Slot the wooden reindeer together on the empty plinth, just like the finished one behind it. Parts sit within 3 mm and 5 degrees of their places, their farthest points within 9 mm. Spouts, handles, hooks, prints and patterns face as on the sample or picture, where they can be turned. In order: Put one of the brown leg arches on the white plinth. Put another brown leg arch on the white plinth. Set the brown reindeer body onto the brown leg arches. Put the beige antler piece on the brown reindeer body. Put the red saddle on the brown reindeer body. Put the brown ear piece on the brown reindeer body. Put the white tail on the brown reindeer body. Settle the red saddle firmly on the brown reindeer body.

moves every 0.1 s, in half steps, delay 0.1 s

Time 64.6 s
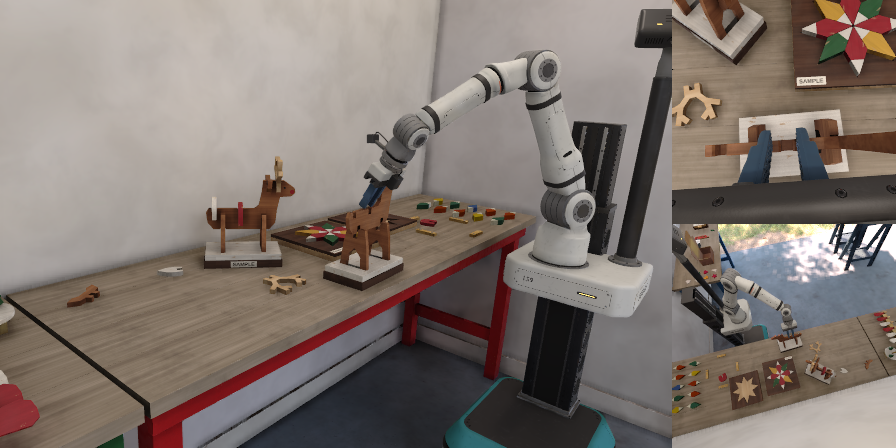C515 R521576579461587529560500580024e623483587

R497536497
R497536497
R494534498
hold
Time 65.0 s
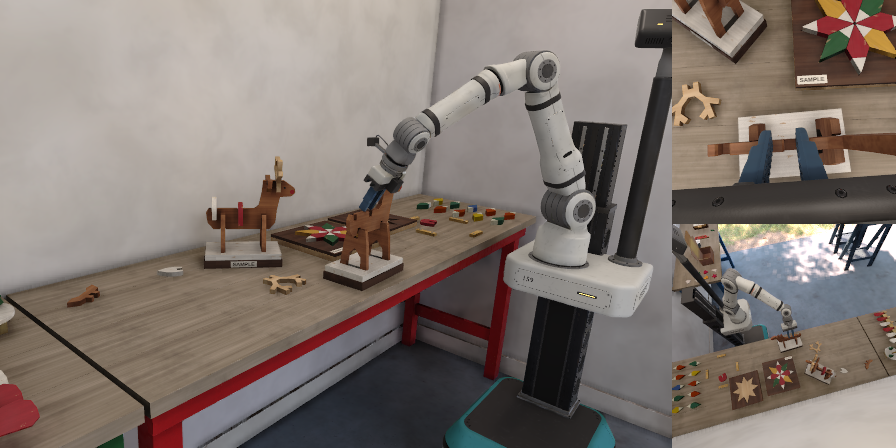C515 R521577578460587529560501580023e623483586

hold
R496522499
R497516501
R497518501
R496524501
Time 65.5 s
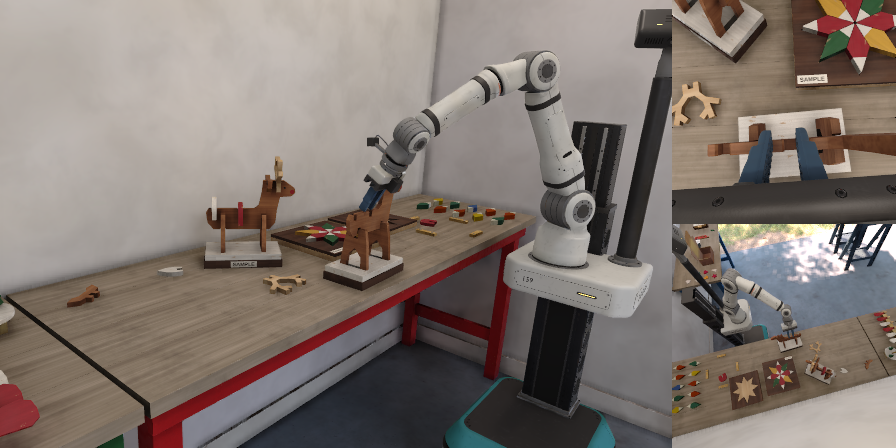C515 R521577579460587529560501580023e623483587

R494530500
R492536498
R490540497
R491540495
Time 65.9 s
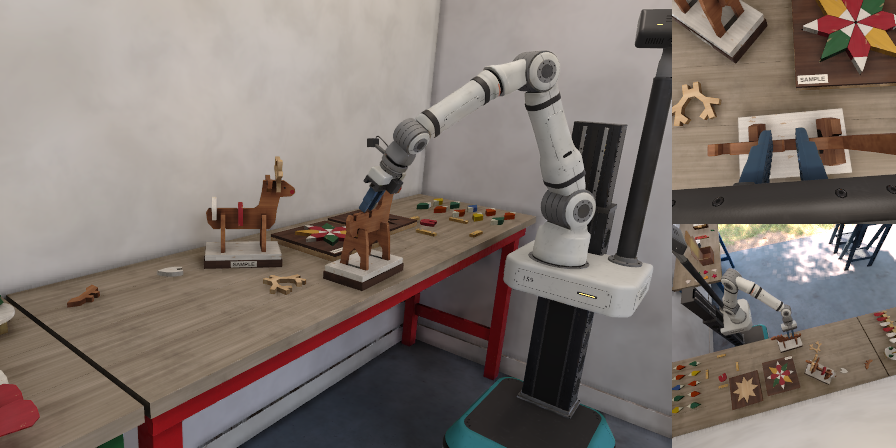C515 R521579578460587529560501580022e622483586

R492536498
hold
hold
R499520504
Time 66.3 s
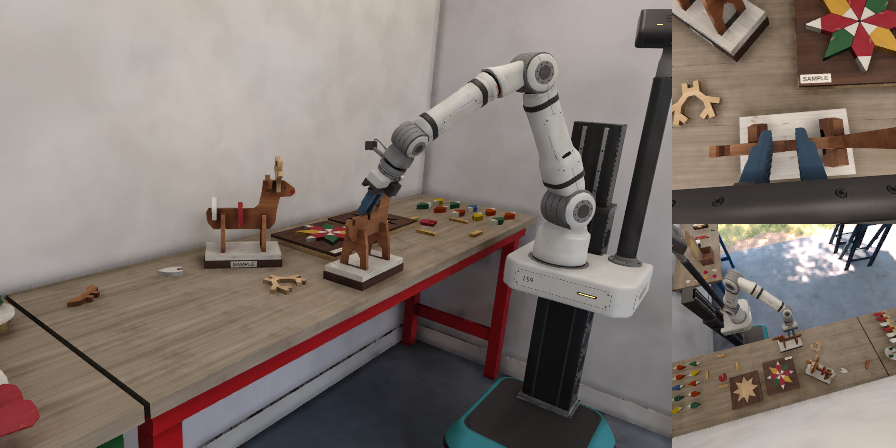C515 R520580578460587529559500581022e621484586

R499516502
R499518502
R499524502
R497530501
R497536501
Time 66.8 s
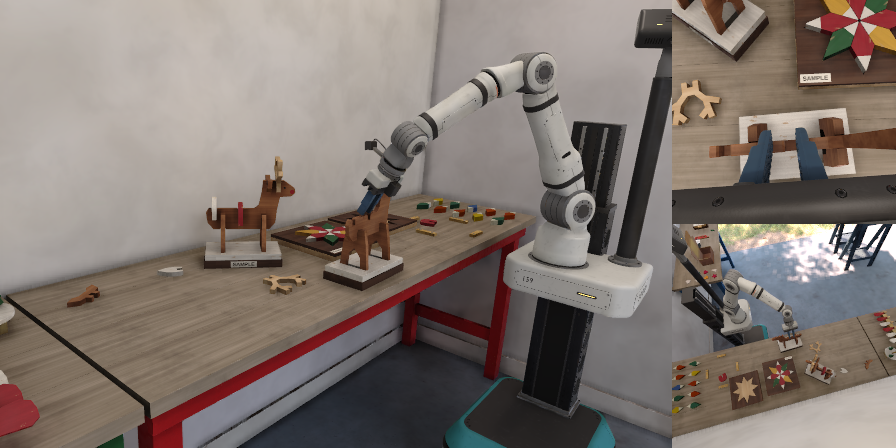C515 R520580578460587529559500580022e621484586

R497540501
R497544501
hold
hold
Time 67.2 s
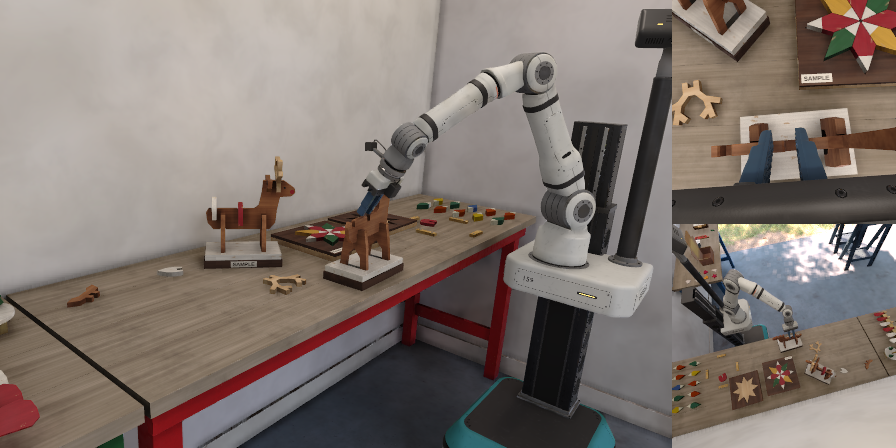C515 R520581577460587530559500581022e620484585

R501526504
R501518504
R501520504
R501524504
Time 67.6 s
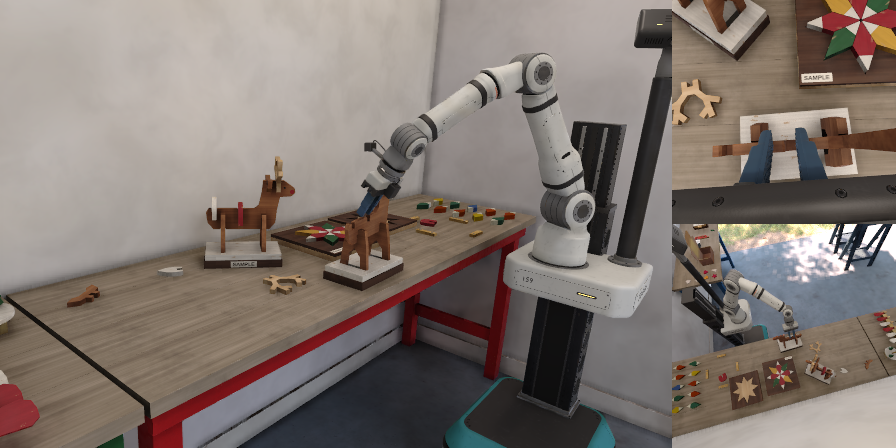C515 R520581577460587530559500581022e621484585

R500532506
R501538509
R501544509
R501548509
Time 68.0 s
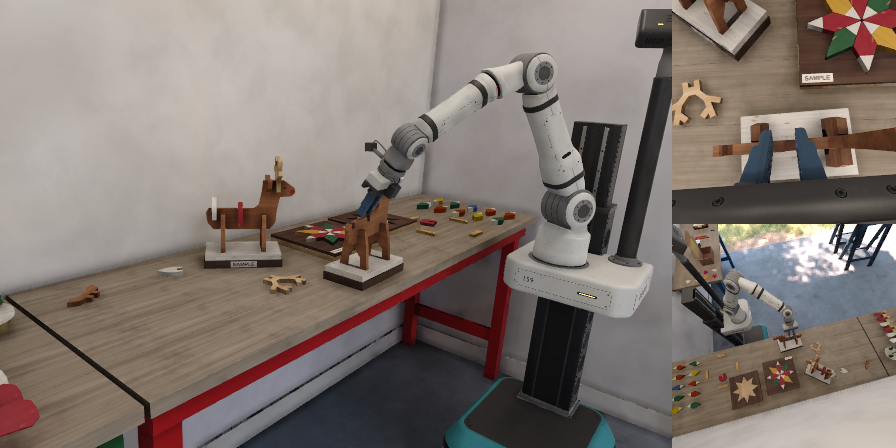C515 R520581577459586529559500581021e620484585

hold
hold
R496504501500500500500
hold
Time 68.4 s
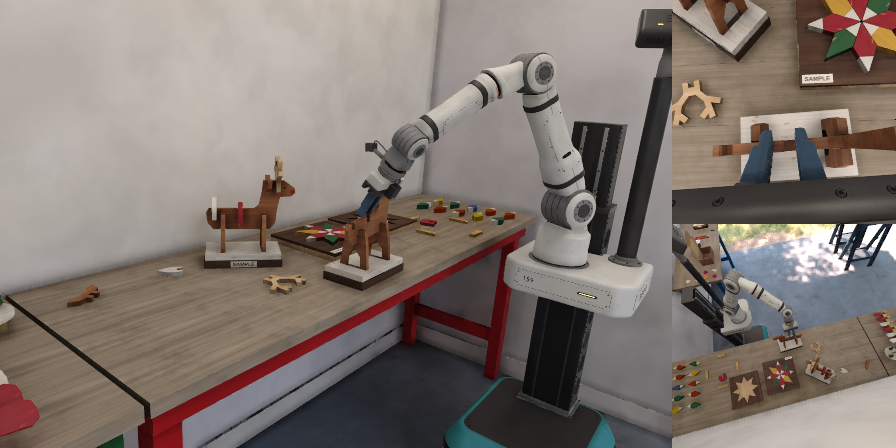C515 R520581577459586531559499581022e621484585

hold
hold
hold
R501508503
R503514505499502497500
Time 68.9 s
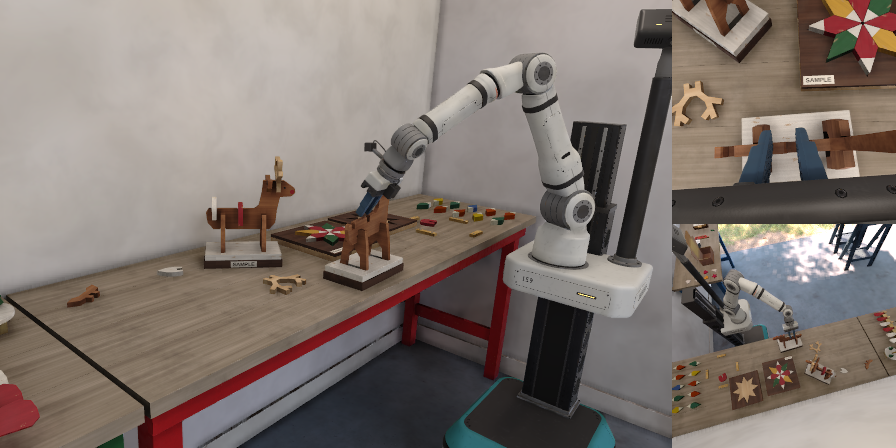C515 R519581577459586530559500581022e621484585

R503522505497502497500
R504530508
R506536508497502497500
R507544511497502495500
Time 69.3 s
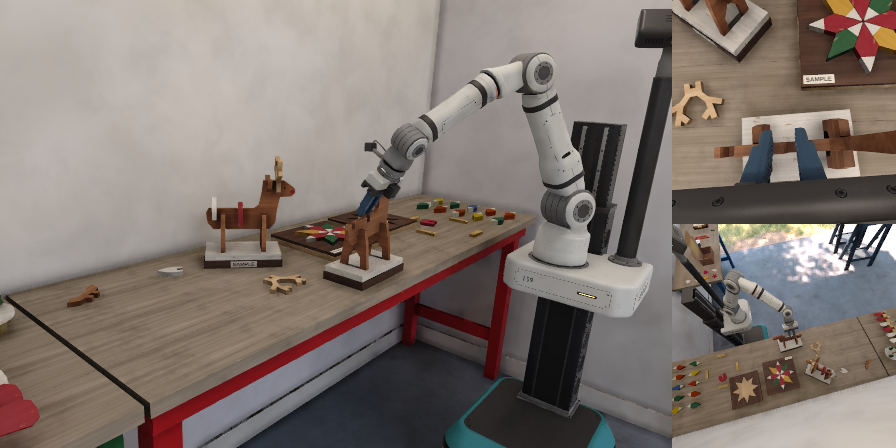C515 R519581577459586529559501581021e620484585

R507550511
R509554511496502492500
hold
R496502501500500500500
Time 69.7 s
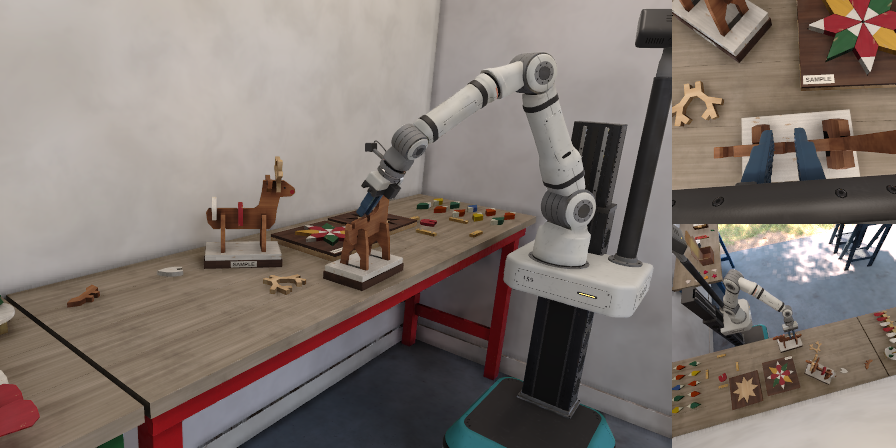C515 R520581577459586529559501581020e620484585

R496502501500500500500
hold
R503504503
hold
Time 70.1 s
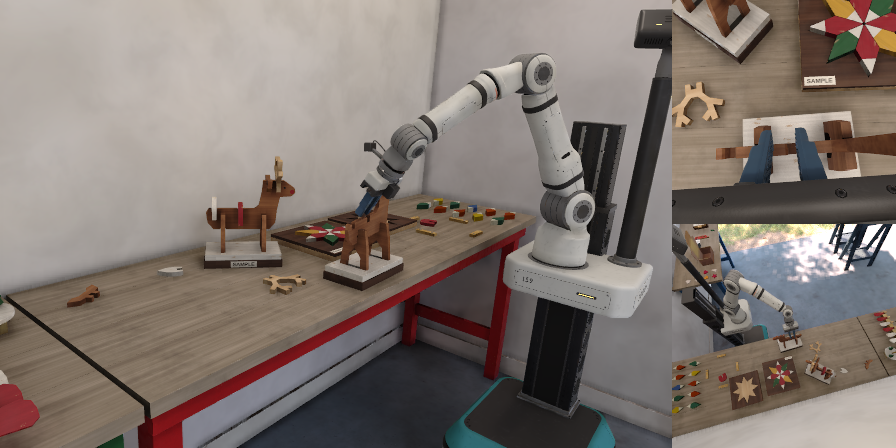C515 R519581577458586529559501581022e621485585

R504504501
R507502498497500495500
R517500493
R530498486497502495500
R541502482497502495520
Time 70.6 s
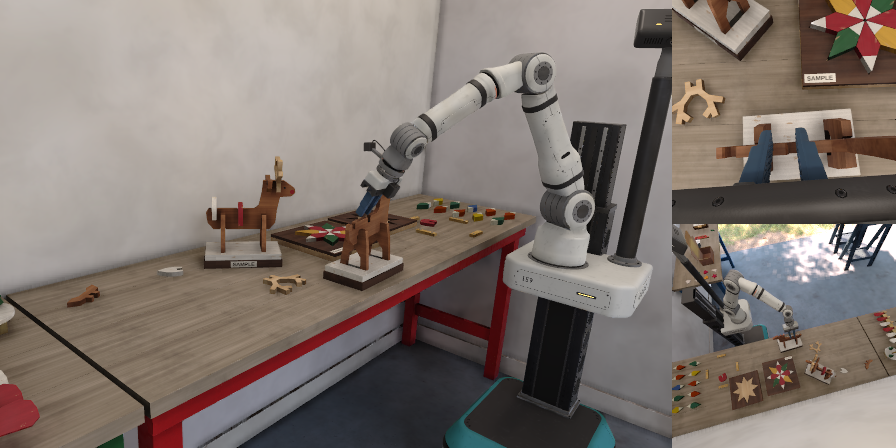C515 R520580576460587528558501581022e622484585

R542514488
R537528497499500497540
R532544510501502496540
R528562524500504494536
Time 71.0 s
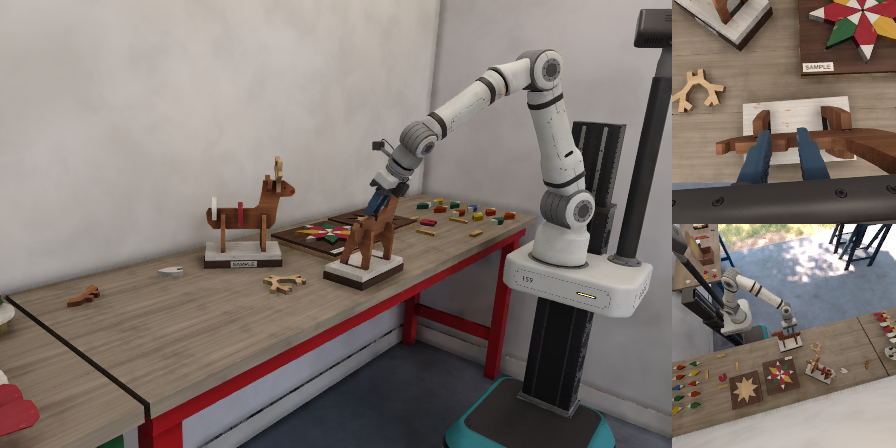C515 R525579572458587527558502582033e626482585

R526578529
R509574519
R496552507
R500500500500500500500
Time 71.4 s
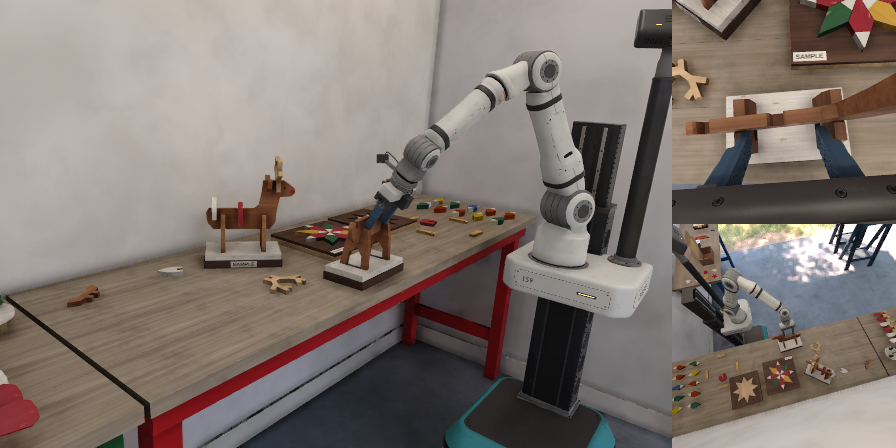C515 R528588576460587528559501581066e624483585

hold
R500500500
hold
hold
R502498501503500497493
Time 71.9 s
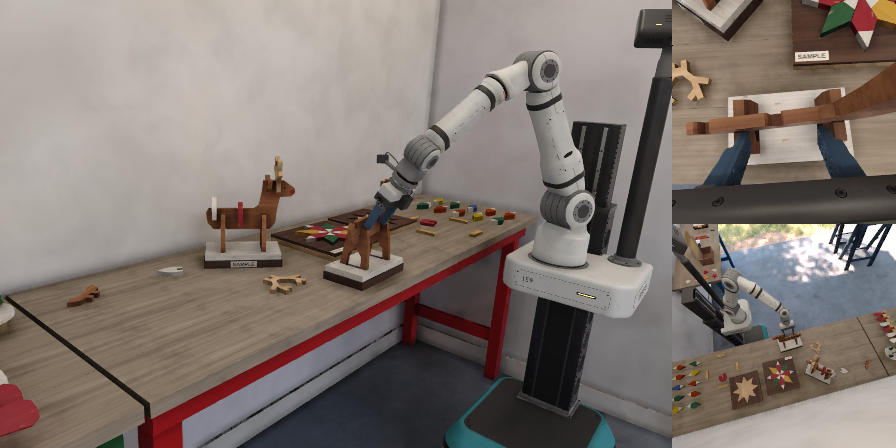C515 R528588575460587527559502581066e624483585

R501496503503500497492
R503496503
R505500506503500499500
R503508505
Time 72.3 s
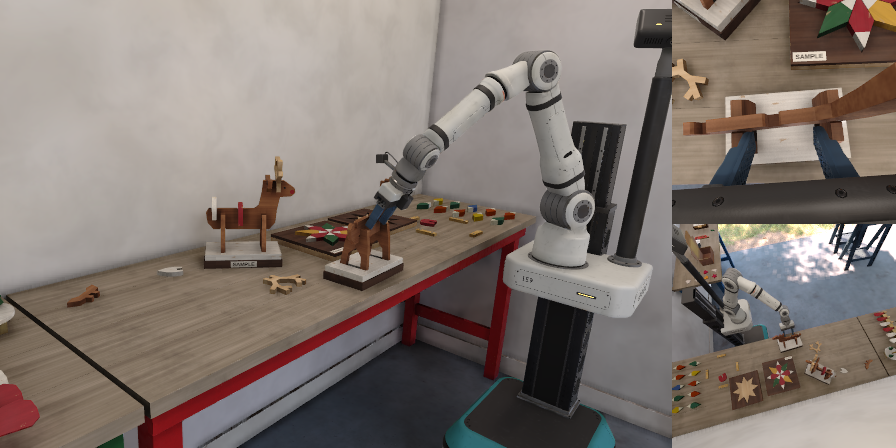C515 R529588576461588529559500581058e624483585

R501518503
R502524501
R500526500
R500522500
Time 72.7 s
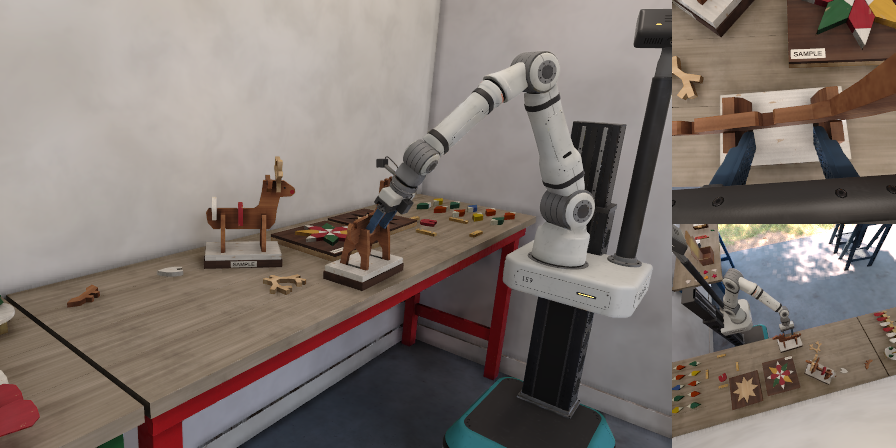C515 R529592577461588529559499581058e622484585

R500516500500500500522
R500508500
hold
R500500500
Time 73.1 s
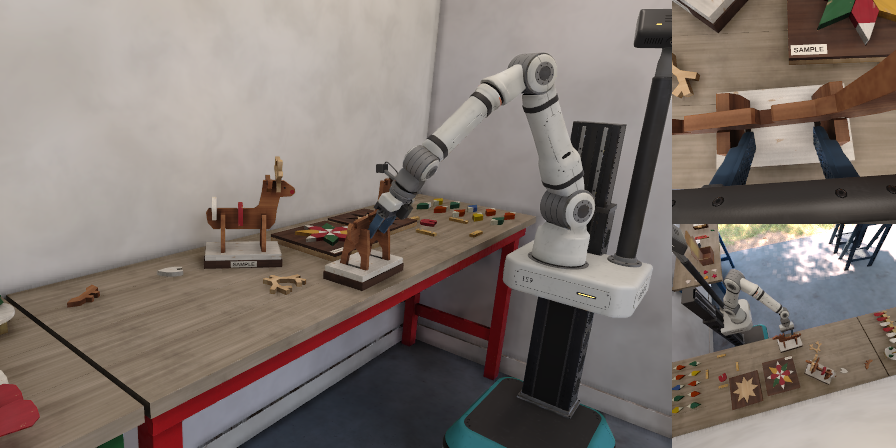C515 R529594577461588529559499581066e621484584

hold
hold
hold
hold
R500500500500500500494
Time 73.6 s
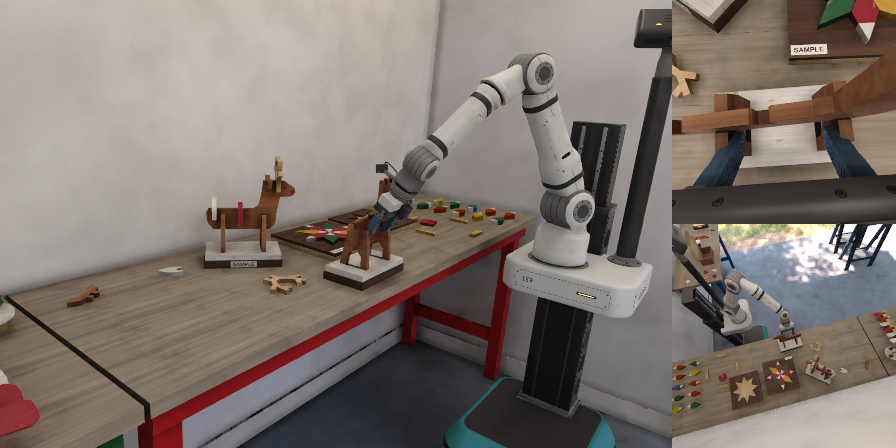C515 R529594577461588529559499581078e621484584

hold
hold
hold
R500494500500500500489
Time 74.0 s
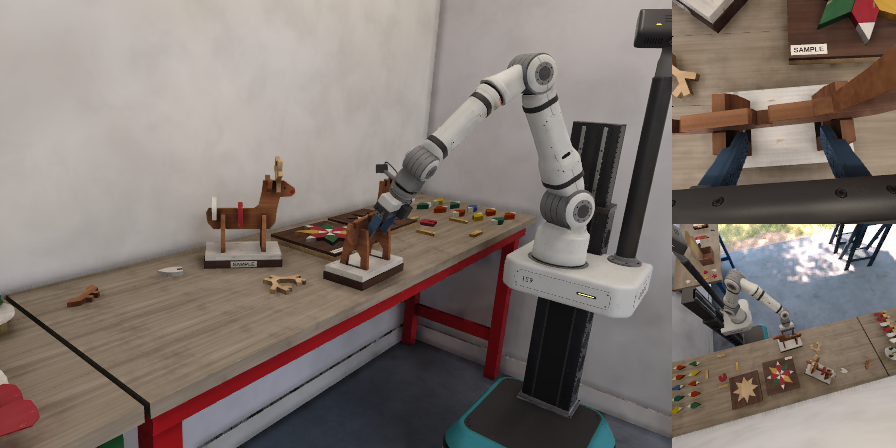C515 R529594577461588529559499581072e621485584

R501484498
R499468496500500500480
R498454493
R494444492501500498470
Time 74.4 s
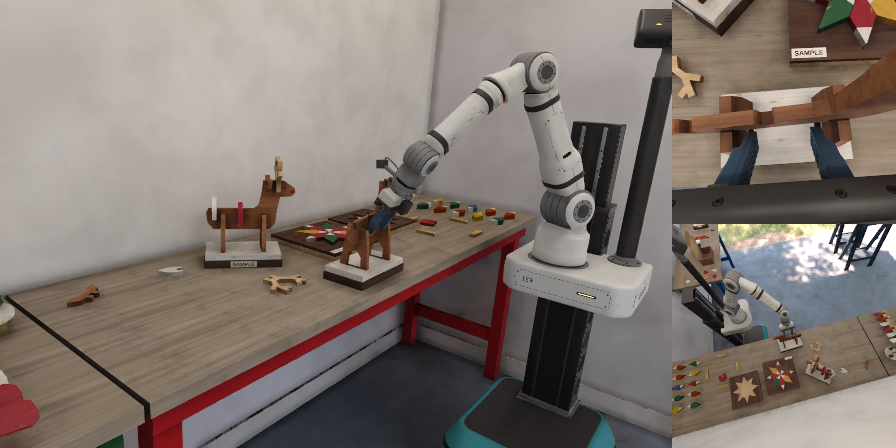C515 R529589576461588529559499581043e623483585

R488442490
R481450494500500500500
R474466502
R471482512
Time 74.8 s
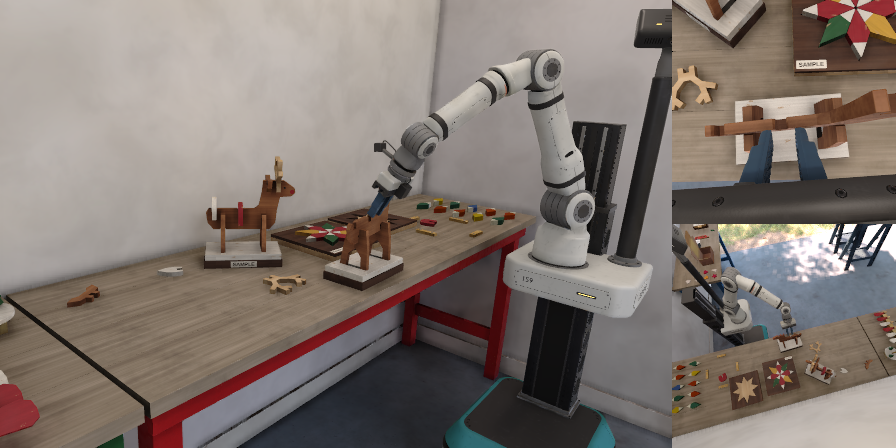C515 R525579575461588529559499581022e625482586

R472498516
R478508516
R486512510
R494514506
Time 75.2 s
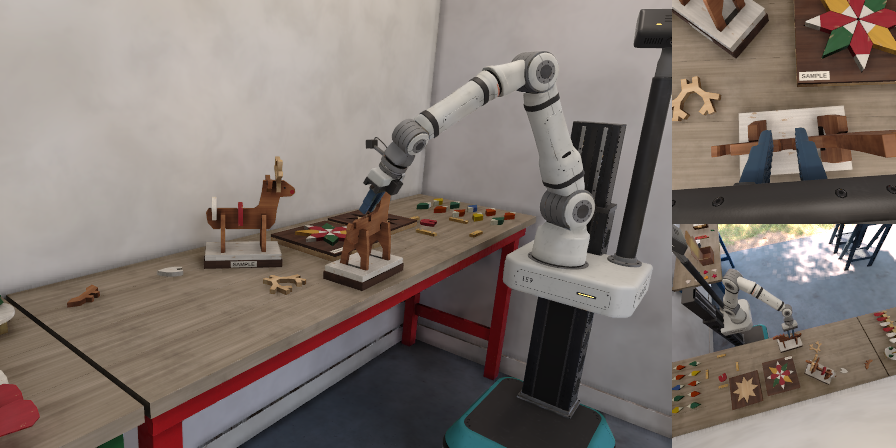C515 R521579578462588529559499581022e622484586

R499516504
R503518505
R503520503
R503522503
